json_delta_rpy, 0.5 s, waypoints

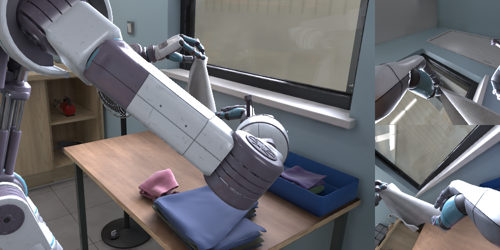R 647 -44 252, -25 95 -18, 97 25 -1, 25, tips 22 35 153, 30 80 154, 6 81 154. L 636 84 446, 88 -36 -32, -7 57 -82, 0, tips 21 -45 155, 30 -63 155, 6 -61 154. Base. Camera -205 -988 619, 56 77 -31, 81 -59 2

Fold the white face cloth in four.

{"right": {"position": {"x": -19.1, "y": 37.8, "z": -4.0}, "rotation": {"roll": 0.0, "pitch": 0.0, "yaw": -1.5}, "thumb": {"thumb_x": 0.2, "thumb_y": -0.1, "thumb_z": 0.0}, "index": {"index_x": 0.0, "index_y": -0.1, "index_z": 0.0}, "middle": {"middle_x": 0.0, "middle_y": -0.1, "middle_z": 0.0}}, "left": {"position": {"x": 6.8, "y": -2.5, "z": -1.2}, "rotation": {"roll": 0.0, "pitch": 0.1, "yaw": 7.1}, "thumb": {"thumb_x": 1.9, "thumb_y": -17.8, "thumb_z": -6.0}, "index": {"index_x": -1.0, "index_y": 10.8, "index_z": -3.5}, "middle": {"middle_x": 0.6, "middle_y": 3.4, "middle_z": -1.2}}, "base": {"forward": -0.1, "left": -0.1, "turn_left": 0.0}}
